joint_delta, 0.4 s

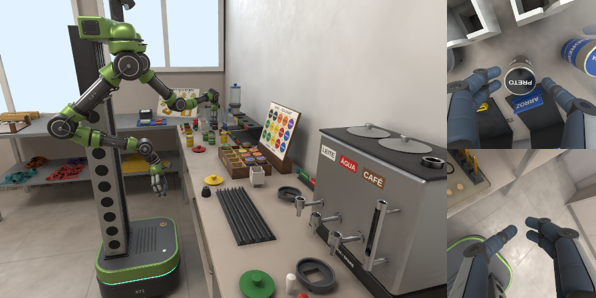R joints -4 -56 130 -3 -49 115, 175 -303 741, 14 -61 -78, -50 -72 48, 12, tips 0 -15 146, 12 14 147, -12 14 147. L joints 32 38 63 -24 -69 -143, 623 607 857, 0 0 -100, 39 92 0, 61, tips 0 40 145, 12 -38 146, -12 -39 147. Torso joints 577. Base. Camera 202 -1442 1358, 22 92 -34, 97 -23 0

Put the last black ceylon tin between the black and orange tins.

R500500500500500500499t500500500i500499500m500500500 L500499496499505502483t500490500i500510500m500510500 B500500500
